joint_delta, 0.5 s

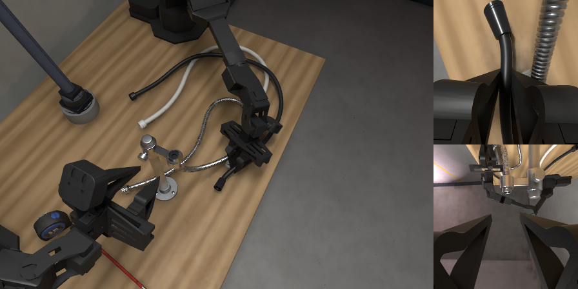R joints 17 0 99 69 68 -93, 410 -177 307, 5 93 -38, -100 4 -3, 38. L joints 39 51 51 20 64 96, 495 31 20, 0 -40 -92, -90 40 -17, 11. Camera 602 -308 781, -21 44 -87, 89 46 1

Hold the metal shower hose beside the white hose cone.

R500500500500500500499 L495503501508482497515
